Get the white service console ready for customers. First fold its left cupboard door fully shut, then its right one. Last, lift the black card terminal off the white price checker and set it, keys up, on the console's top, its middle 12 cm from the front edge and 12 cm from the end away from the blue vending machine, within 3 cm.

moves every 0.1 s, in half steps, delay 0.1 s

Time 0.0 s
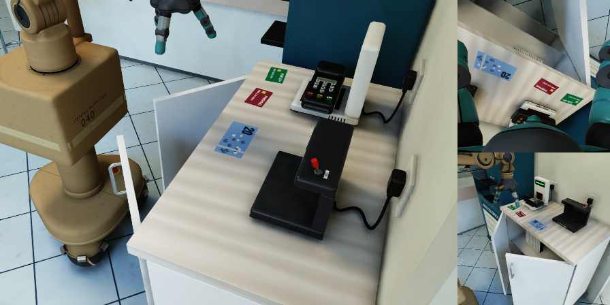C542 R473605471500600500538500592133t500420620i570540620m430540620e384541534

hold
R492508511500504500500
R484522529500512500500
R474536548500520500500
R467550564500528500500
R460558572500534500500
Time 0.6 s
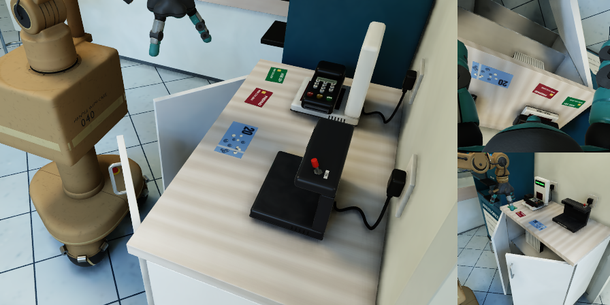C542 R468613481500600500551500586133t500420620i570540620m430540620e378539539

R458558578500534500500
R456560579500534500500
R456562579503534501500
R458560578503534501500
R458560578501534502500
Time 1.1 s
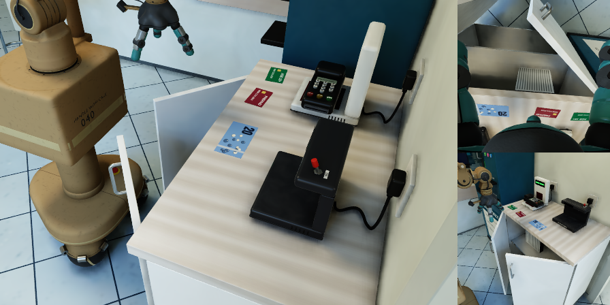C542 R456630502500600500576500565133t500420620i570540620m430540620e368537548

R458560578500534500500
R457560576500534500500
R459562575503534501500
R463566575503534501500
R470570566501536502500
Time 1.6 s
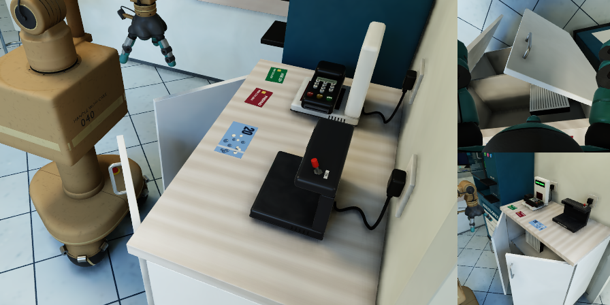C542 R445648523500600500593500536133t500420620i570540620m430540620e363536551

R477574558501536502500
R490578544502536499500
R504582528502536499500
R515576507501532502500
R526564486501526502500
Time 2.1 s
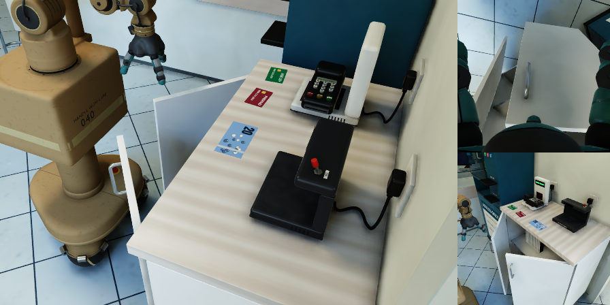C542 R444671533500600499600500501133t500420620i570540620m430540620e383539547

R531542465502516499500
R533520448501506497500
R537510439496502493500
R541510434493504488500
R545514432494504485500
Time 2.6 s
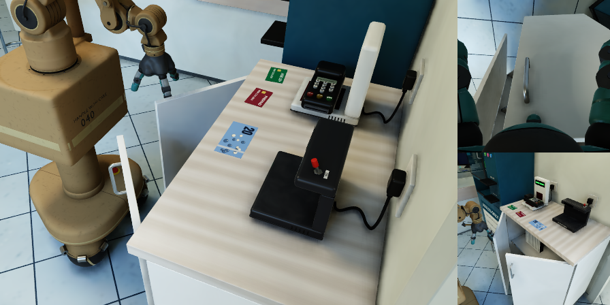C542 R453676520505600498600495495133t500420620i570540620m432539620e396544539

R548516433493502483500
R552516437493502483500
R554516441493504483500
R558514443493504483500
R562514446493504483500
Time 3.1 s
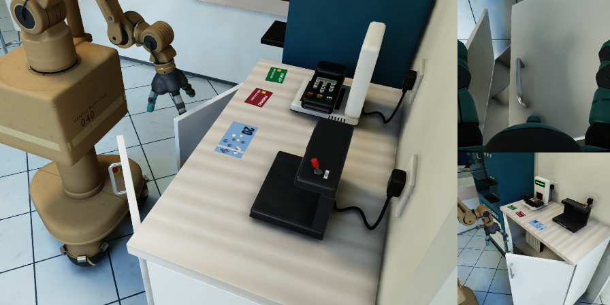C542 R468681502520598492598479492133t500420620i570540620m431540620e404550531

R562514450493504483500
R563514452493502483500
R561512457493502483500
R558512464494502485500
R551510472495502487500
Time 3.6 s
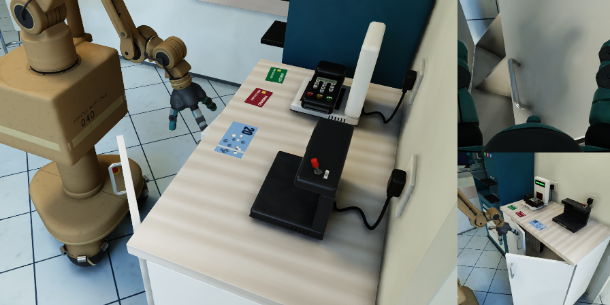C542 R484685490534593486593465492133t500420620i570540620m431540620e412558525

R547508477496502489500
R540506481498502492500
R533506484499502494500
R521502488
R511500496498500496500
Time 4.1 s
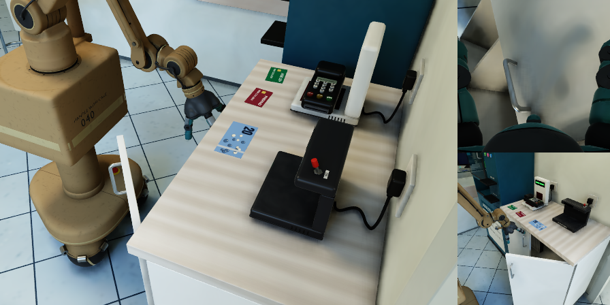C542 R493686485540590483590458490133t500420620i570540620m434538622e416562523

R508504498m496502498
Rm495503497
Rm494503497
R499490503505498504500m493504496
R485472510508502510500
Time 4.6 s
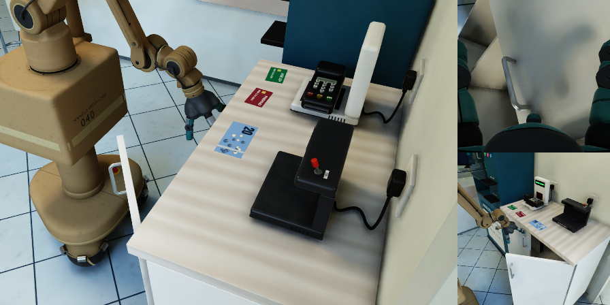C542 R494685485540590482590458488133t500420620i570540620m434538621e416561523

R466448521511506517500m493504496
R448428531514512522500m498501499
R436422528515516524500m501499501
R428422519514518522500
R419432499513520520500
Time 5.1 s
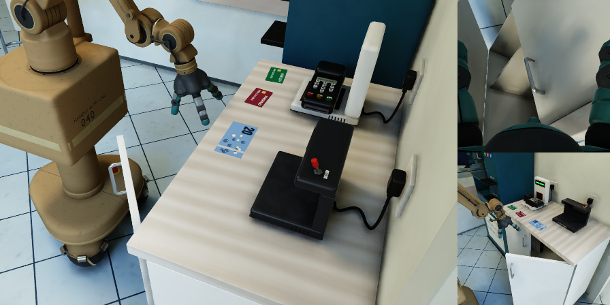C542 R477665491519598491593479471133t500420620i570540620m429541619e400548531

R411446478511522517500
R409464459509522513500
R410480444507520508500
R412490434504518507500
R413494429503518505500
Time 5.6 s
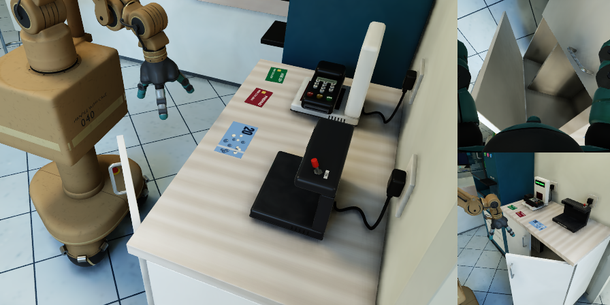C542 R456658480510599496588490454133t500420620i570540620m430541619e386542532

R415496428503518505500
R416496430503518505500
R414496431500518504500
R413496429500518504500
R413496429503518505500
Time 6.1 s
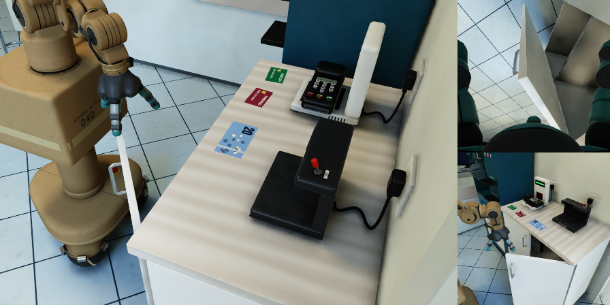C542 R432657461506600497580494440133t500420620i570540620m430541619e379542527

R415496428503518505500
R413496429501518506500
R414496431501520506500
R422508438502520504500
R436526450502520504500
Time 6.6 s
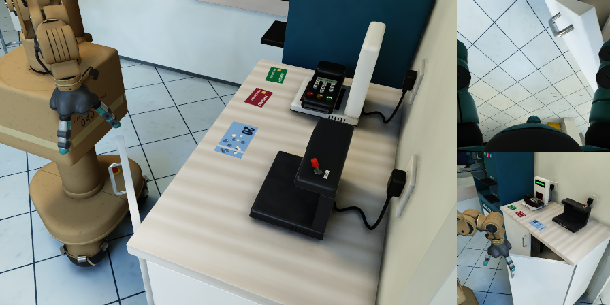C542 R408658441502600500566499425133t500420620i570540620m430541619e374543520

R455552472500520504500
R475574491499520503500
R498572505498518501500
R524554514500512500500
R546532522499508498500
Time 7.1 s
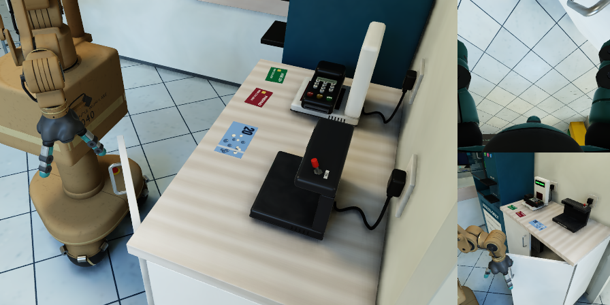C542 R406673440500600500555500416133t500420620i570540620m430541619e378549508

R562516525500508496500
R568512529497510490500
R574514530495514487500
R577516528496516484500
R580518525497518481500
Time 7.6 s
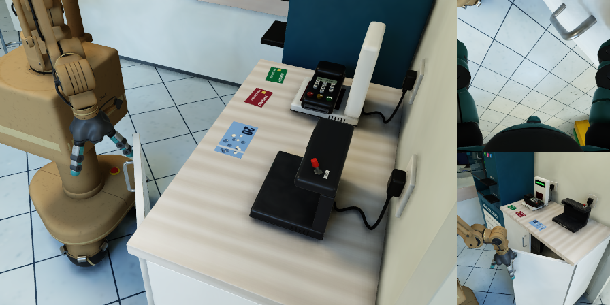C542 R427678449511599496543491410133t500420620i569540620m430541619e385551508

R580518520497518481500
R579518519498516483500
R581518515498516483500
R581518510497516481500
R580518504497516481500
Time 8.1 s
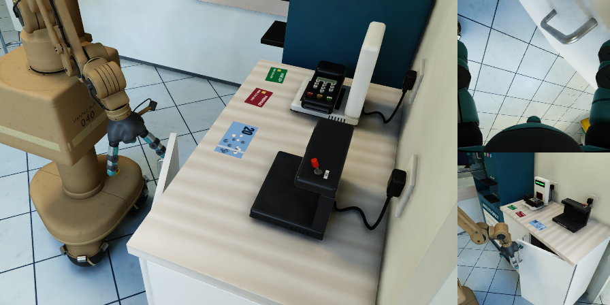C542 R447683452524597490527484405133t500420620i569540620m430541619e395556507

R578516501499516482500
R572516499500514484500
R567514497499512485500
R559512495499512487500
R551510493499510487500
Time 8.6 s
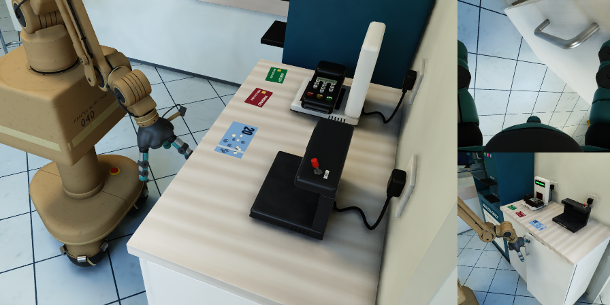C542 R467687452536592486511480403133t500420620i569540620m430541619e404562505

R544508492499508489500
R537506493499506494500
R525504495500504496500
hold
Ri504503498
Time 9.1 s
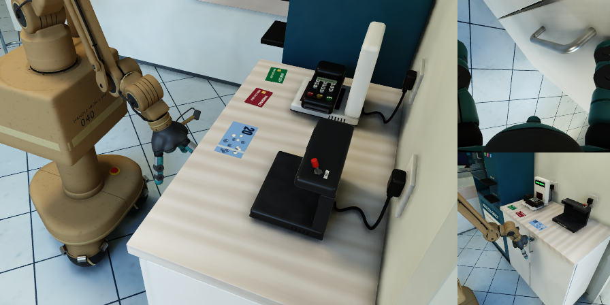C542 R474689451541590483505479402133t500420620i565538622m430541619e407565505

Ri506503497
hold
R494492501i507504496
R477476508501498502500m501500500
R460454519499498498500t500502501i501501499m503498501
R452432533496498497500t500505502i494497503m507496503
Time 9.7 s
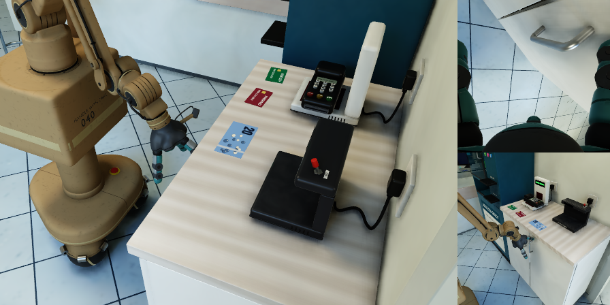C542 R471685452541590483506479402133t500420620i570541619m430540620e403560507

R467418543495498496500t500511504i485491506m514492505
R493414549496498493500t500502499i498499500m501499499
R520416553495498491500t500501498i500500498m500500498
R540418553494498489500t500499497i503502496
R551420552494496489500t500504499i498499498m502499498
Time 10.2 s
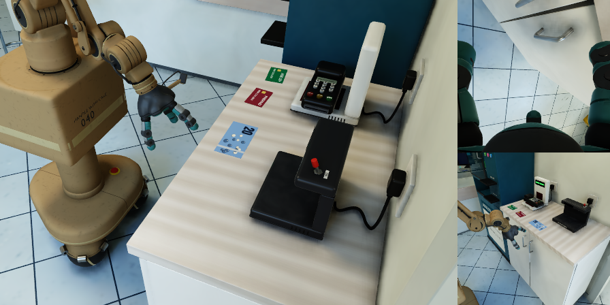C542 R469663464547586480506475403126t500425620i563537621m437536621e390545525

R556422552493496488500i498499499m502499499
R558422552493498488500t500507500i496498499m505497499
R558424552493498488500i494497500
R564428550493498488500t500507500i492495500m505497500
R572432547493498488500t500504500i492495500m504498500
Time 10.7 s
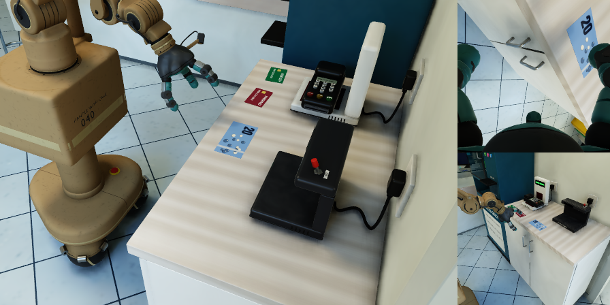C542 R486640480556579476505468405112t500433620i558533620m442533620e382540538

R581440544493498488500t500506500i492495500m506497500
R587448541493498488500i497498500m504498500
R593458536493498488500t500504500i496498500m504498500
R597466531493498488500t500504500i497498500m504498500
R603476526493498488500t500504500m504498500
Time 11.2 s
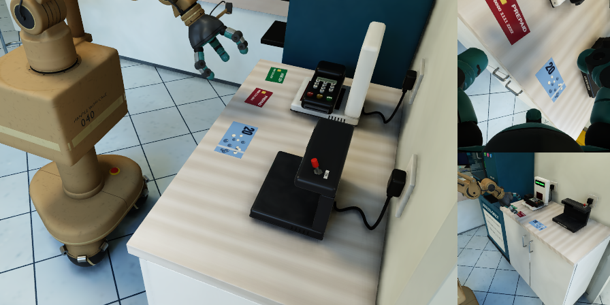C542 R510627490564572472503462408098t500440620i550529620m448530620e387541540

R606486522492500490500t500504500m504498500
R606492519492500490500i496498500m504498500
R607494517494500489500t500508499i489493498m511494499
R606496515494500489500t500500499i499500500m501500500
R608496514492500490500t500501500
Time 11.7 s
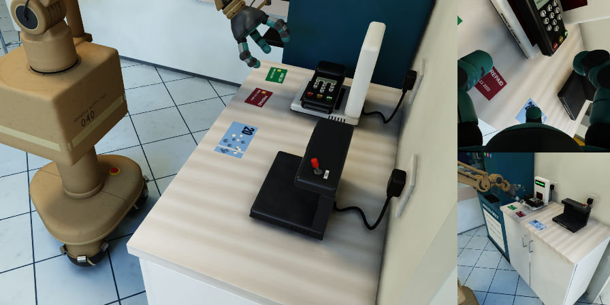C542 R539625495570564468499456410082t500447619i543525619m455526619e405550539

R603498514493500492500t500498500m497502500
R599498514495500491500
R584498511495498491500
R561498508
R533498502498500496500
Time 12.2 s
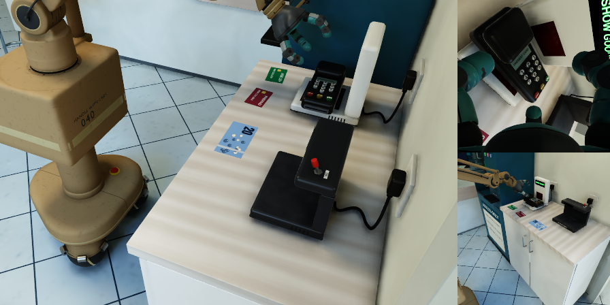C542 R561624498574558466497453412089t500445619i547527620m452528619e421562538

hold
hold
hold
R500500500
R505502502
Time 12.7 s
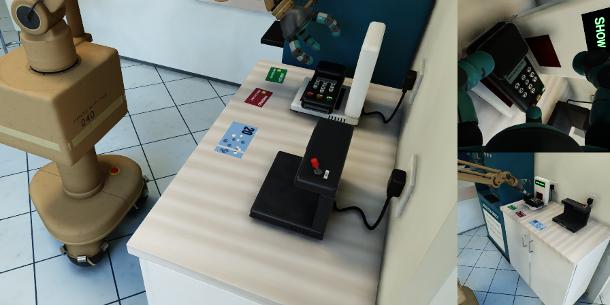C542 R564624498574558465496452412089t500445619i547527620m452528619e423563538

R521508505498500496500
R538516507497500495500
R549526507497500495500
R549530505497502495500
R535532501
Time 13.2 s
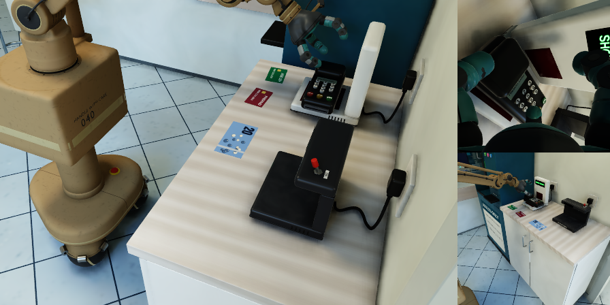C542 R574629500576554464494451413089t500445619i547527620m452528619e431572539

R522532499499500498500
R512530498
R506524499
R502512499
hold
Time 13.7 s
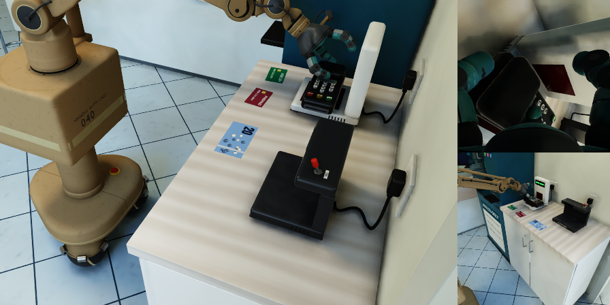C542 R578636500576553463493450414089t500445619i547527620m452528619e435577538

hold
Rt500502500i498499500m502499500
R500500500t500506500i495497500m505497500
Rt500509500i492496500m508495500
Rt500511500i490494500m510494500
Rt500512500i490494500m510494500
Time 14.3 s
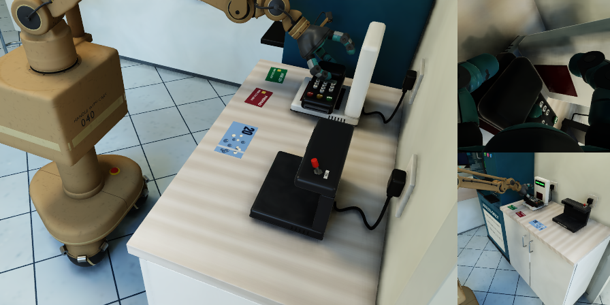C542 R578637499576553463493450414072t500454619i540523620m459524620e435578538

Rt500512500i489494500m499500500
Rt500501500i497498499m503498499
Rt500508497i489494495m514492495
Rt500515493i481489489m526485488
Rt500520491i478487486m529484485
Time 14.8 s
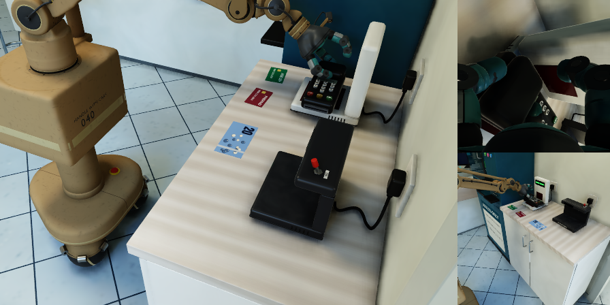C542 R578637499576553463493450414059t500458619i528516617m461523619e435578538

Rt500521490m529484484
Rt500523489i490494494m530483483
Ri497498500
R496486502i500500503m529483484
R494472501
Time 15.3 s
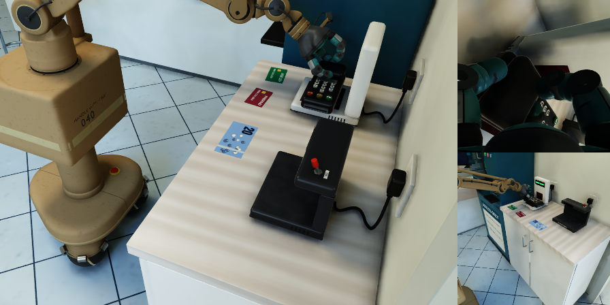C542 R578636499576553464493451413046t500458619i512507608m462522619e434577538

R490464503
R489462504i500500499
R493474504
hold
hold
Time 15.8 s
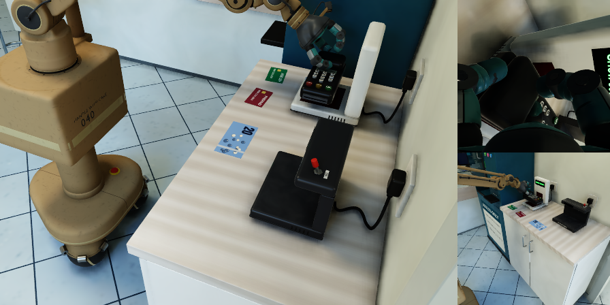C542 R577630500576553464493451413046t500458619i513507608m461522619e432574538

hold
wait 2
R497496499496500502500
R496494500
hold
hold
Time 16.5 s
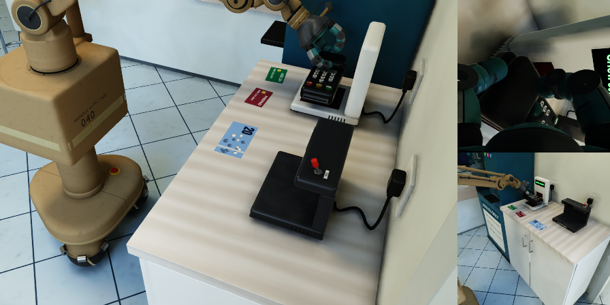C542 R576630500576553463493450414046t500458619i513507608m461522619e432573539

hold
R476496490
R452496479
R427494467
R413494459
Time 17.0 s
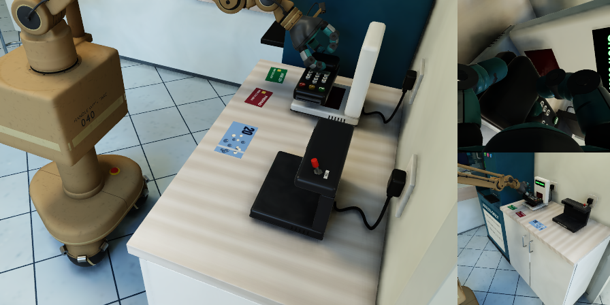C542 R565629495576553463493450414046t500458619i513507608m461522619e426567537

R407494451
R406494444
R411494437
R416496430
R425498420
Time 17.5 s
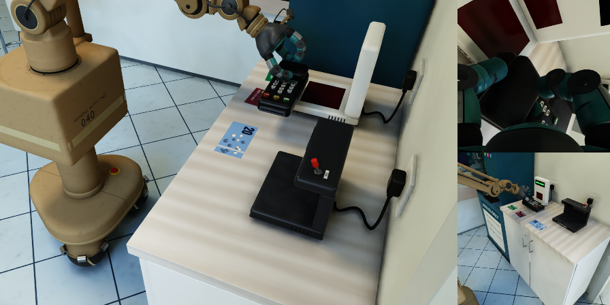C542 R543629480576553463493450414046t500458619i513507608m461522619e412555533

R433498416
R444498410
R448498405
R453500402
R455500401
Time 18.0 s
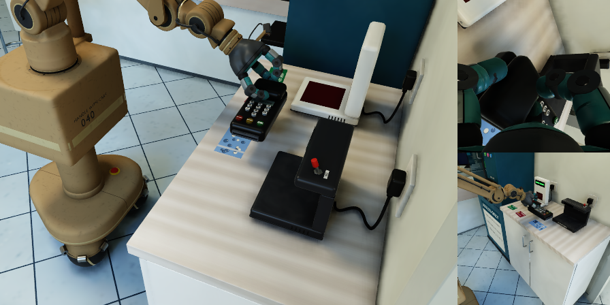C542 R528629455576553464493450414046t500458619i513507608m461522619e405553524

R455500401
R455500401
R456500403
R456500403
R455498401
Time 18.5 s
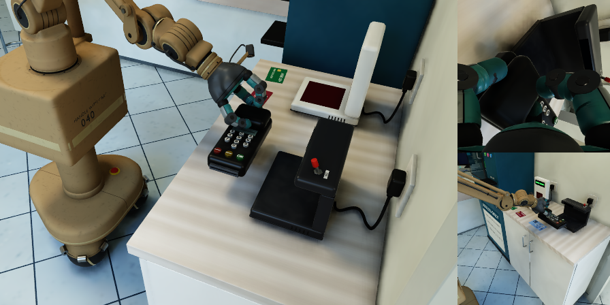C542 R516630428576553464493450413046t500458619i513507608m461522619e403557513

R455498401
R454502404
R457506409
R462518418i500500501m530484484
R469532430m530484484
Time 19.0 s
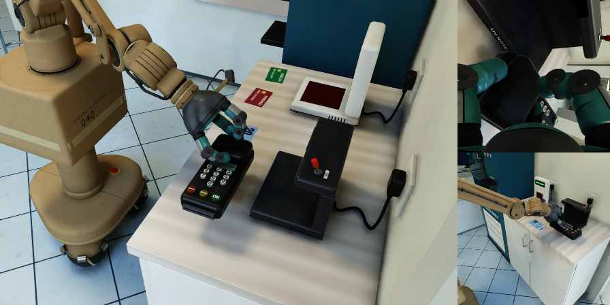C542 R504634400576553464493450413046t500458619i513507609m461522619e401565500

R478542451m530484484
R485546472m530484484
R492536489m530484484
R496524497m530484484
R498510501m530484484
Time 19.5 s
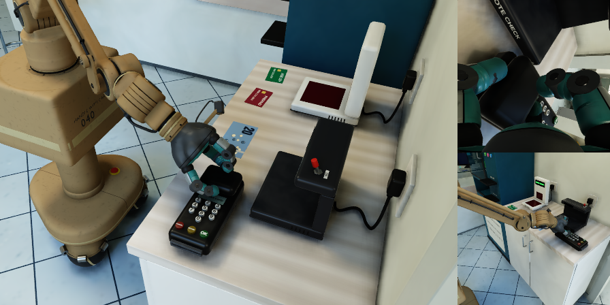C542 R502644395576553463493450414046t500458619i513507609m461522619e403572493

Rm530484484
Rm530484484
Rm530484484
R501498502500500500500t500518493m524488490
R499496503t500506498m509495498
R498494501t500499500m501500500
Ri501500500m499500500
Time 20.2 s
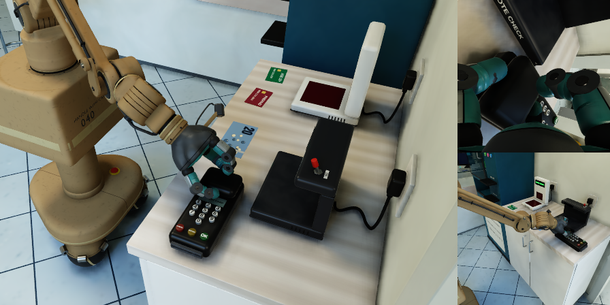C542 R502644395576553464493451413048t500457619i513507609m461523620e403572493

R498492501t500499500
R496478502i502501501m500500499
R490462503t500499500i502501501m500500499
R478450510t500496500i507504503m496502500
R465444515t500498500i509505505m499501500
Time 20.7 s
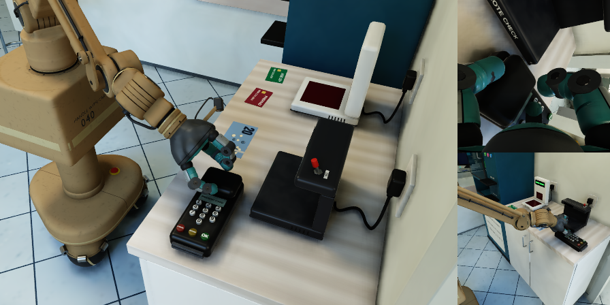C542 R500637396576553463493450414052t500455620i515509610m459523619e400568496

R448442522t500496500i518510508m496502501
R437444526t500499500i519511507m499500500
R435448527t500496500i519511505m496502500
R440454524t500498500i513507503m498501500
R456464520t500495500i511506502m496502500
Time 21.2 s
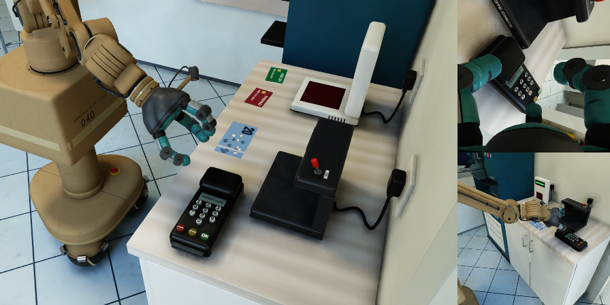C542 R485624401576553463493450414072t500451620i535520618m456525620e389554506

R471474514t500493500i510506501m494504500
R487488505t500490500i511506500m491505500
Rt500489500i512507500m490506500
R500500500t500488500i512507500m489506500
Rt500488500i512507500m489506500
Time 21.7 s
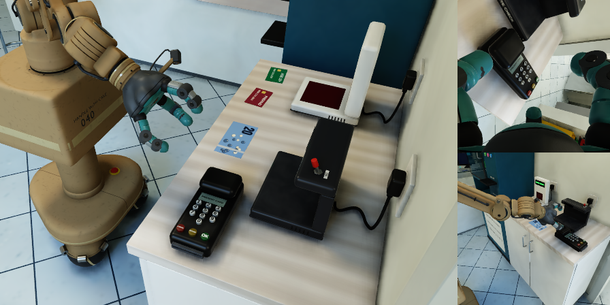C542 R480619404576553463493450414101t500438620i551529620m446531620e386551509

Rt500488500i511506500m489507500
Rt500489500i511506499m489506499
Rt500489500i511506499m491505499
Rt500493500i509505500
Rt500495500i507504500
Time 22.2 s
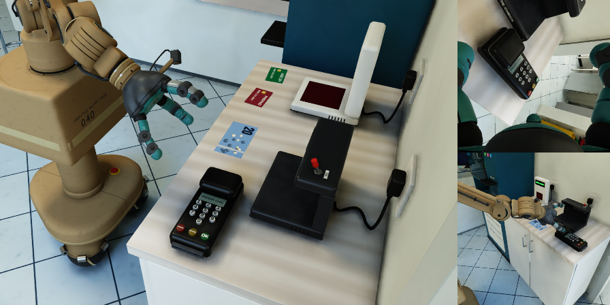C542 R480619404576553463493450414133t500422620i565537620m432539619e386551509

hold
hold
hold
hold
hold
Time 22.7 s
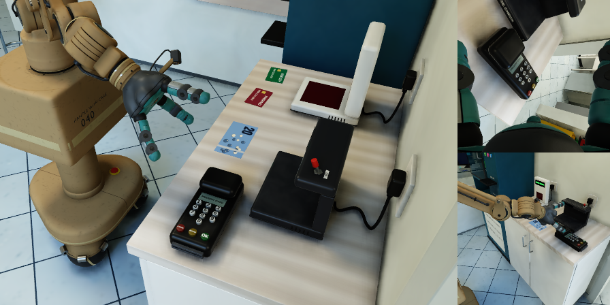C542 R480619404576553463493450414133t500419620i570541619m430540619e386551509

hold
hold
hold
hold
hold
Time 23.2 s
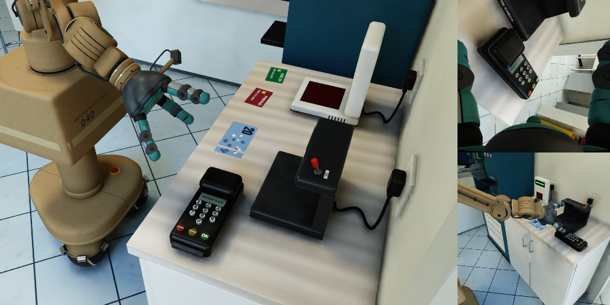C542 R480619404576553463493450414133t500419620i570540620m430540619e386551509

done
